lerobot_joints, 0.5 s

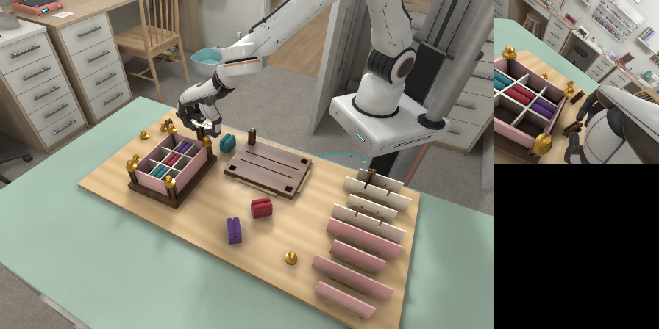R joints -10 27 91 -59 58 70, 731 10 55, 0 0 -100, 64 -77 0, 16, tips 24 40 155, 25 92 157, 9 62 105, -14 57 93, -31 55 84. Torso joints 393. Camera 853 740 632, -25 -67 -70, -94 35 1
{"j1.pos": -9.9, "j2.pos": 27.4, "j3.pos": 91.2, "j4.pos": -58.7, "j5.pos": 58.2, "j6.pos": 69.9, "grip.pos": 11, "thumb_x.pos": 24.5, "thumb_y.pos": 40.3, "thumb_z.pos": 154.9, "index_x.pos": 24.7, "index_y.pos": 92.4, "index_z.pos": 156.9, "middle_x.pos": 8.7, "middle_y.pos": 61.9, "middle_z.pos": 105.4, "ring_x.pos": -13.8, "ring_y.pos": 57.1, "ring_z.pos": 93.4, "little_x.pos": -30.6, "little_y.pos": 54.9, "little_z.pos": 84.2, "t1.pos": 392.7}

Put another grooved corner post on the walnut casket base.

{"j1.pos": -10.0, "j2.pos": 27.3, "j3.pos": 91.3, "j4.pos": -58.8, "j5.pos": 58.2, "j6.pos": 70.2, "grip.pos": 6, "thumb_x.pos": 24.5, "thumb_y.pos": 45.3, "thumb_z.pos": 154.9, "index_x.pos": 24.7, "index_y.pos": 87.4, "index_z.pos": 156.9, "middle_x.pos": 8.7, "middle_y.pos": 62.0, "middle_z.pos": 105.7, "ring_x.pos": -13.9, "ring_y.pos": 57.9, "ring_z.pos": 93.0, "little_x.pos": -30.3, "little_y.pos": 54.9, "little_z.pos": 84.2, "t1.pos": 392.7}
